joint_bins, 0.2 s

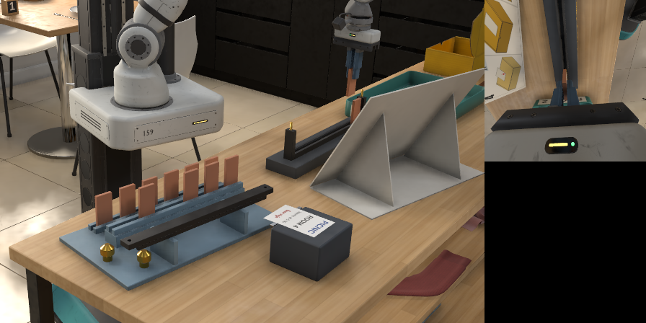R joints -55 29 95 0 57 -52, 379 453 188, 0 -1 -100, -96 -29 0, 6. Torso joints 481. Base. Camera 1706 -864 732, -74 54 -40, 58 82 4

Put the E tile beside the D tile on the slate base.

128 130 132 127 121 129 0 128 128 128 128
